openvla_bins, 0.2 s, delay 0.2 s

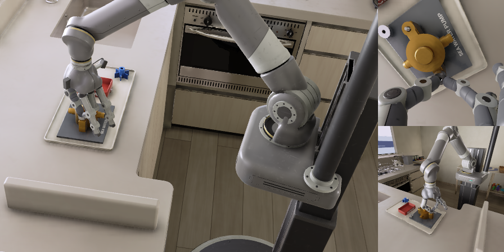R -333 -47 1599, -11 75 66, 77 49 -42, 4, tips 0 -14 172, 30 98 175, 0 14 175, -30 97 176. Camera 1150, 11 -74 -66

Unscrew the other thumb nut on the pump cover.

128 128 128 131 111 113 55 128 122 129 128 133 124 128 135 130 128 133 124
